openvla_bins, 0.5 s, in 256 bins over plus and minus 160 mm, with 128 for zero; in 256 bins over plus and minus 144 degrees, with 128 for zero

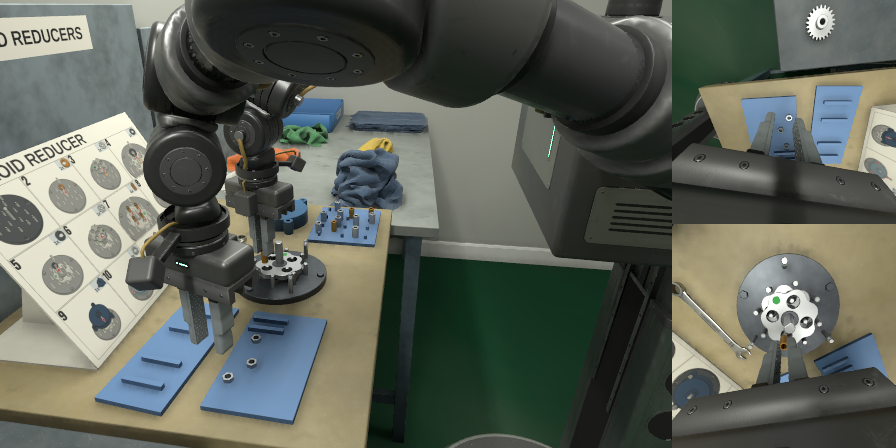R -127 40 803, 0 90 43, 86 22 -46, 11. L -142 127 522, 0 90 43, -89 -20 42, 26. Base. Camera 1306, 0 -90 -43

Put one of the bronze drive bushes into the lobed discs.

128 129 128 128 128 128 12 128 128 128 128 128 128 61 128 128 128
